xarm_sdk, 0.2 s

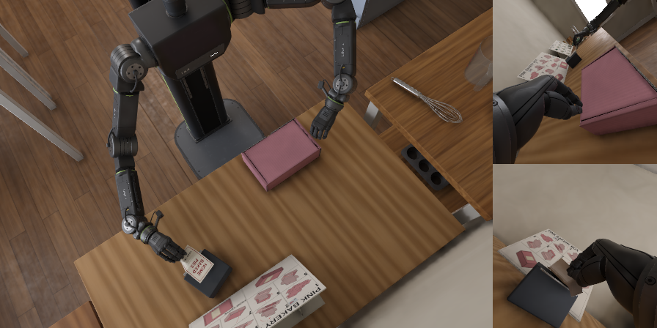R 604 -406 884, 81 33 -48, 45 19 87, 0, tips 14 39 102, 18 44 106, 3 43 104, -10 39 101, -23 39 92. L 517 207 912, 9 -23 -97, -32 92 -25, 0, tips 12 -37 104, 18 -45 105, 3 -42 105, -11 -42 102, -23 -44 92. Base. Camera 931 -237 2122, -35 14 -93, 55 83 -9
right.set_servo_cartesian([604.2, -406.3, 883.8, 119.0, 0.2, 112.5])
right.set_gripper_position(0)
right.move_thumb(14.0, 38.6, 101.6)
right.move_index(17.9, 44.0, 106.0)
right.move_middle(2.7, 43.2, 104.1)
right.move_ring(-9.7, 38.6, 101.0)
right.move_little(-22.7, 39.2, 91.6)
left.set_servo_cartesian([517.1, 207.2, 912.5, -165.7, 0.3, -160.7])
left.set_gripper_position(0)
left.move_thumb(12.3, -37.5, 104.1)
left.move_index(17.8, -45.4, 105.5)
left.move_middle(3.1, -42.1, 105.2)
left.move_ring(-10.6, -42.0, 102.3)
left.move_little(-23.2, -43.7, 91.8)
base.move(0.0, 0.0, 0.0)

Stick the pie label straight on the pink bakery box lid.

right.set_servo_cartesian([580.6, -416.5, 918.6, 115.6, -0.1, 112.5])
right.move_thumb(17.4, 66.9, 83.6)
right.move_index(14.9, 15.4, 89.0)
right.move_middle(3.7, 34.7, 98.8)
right.move_ring(-9.3, 34.7, 99.1)
right.move_little(-22.9, 39.3, 91.7)
left.set_servo_cartesian([518.3, 207.2, 911.6, -165.8, 0.2, -160.7])
left.move_thumb(12.6, -41.7, 102.7)
left.move_index(17.8, -43.0, 104.4)
left.move_middle(3.3, -40.6, 104.7)
left.move_ring(-10.6, -42.2, 102.3)
left.move_little(-23.1, -44.5, 91.8)
base.move(-0.1, 0.0, 0.0)
